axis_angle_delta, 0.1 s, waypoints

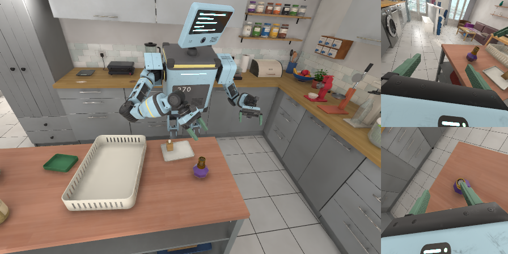R 544 -67 231, 44 51 -74, 62 -77 -16, 75. L 428 298 188, 87 -44 -22, -46 -89 -1, 110. Base. Camera 1198 -322 744, -79 24 -57, 25 97 6

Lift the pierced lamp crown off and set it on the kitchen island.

right position: 2.0 -0.2 -1.9; rotation: -0.53 0.20 -0.82 10.6
left position: 2.3 -3.2 -0.9; rotation: -0.36 -0.22 0.91 1.0
base: 0.0 0.0 0.0
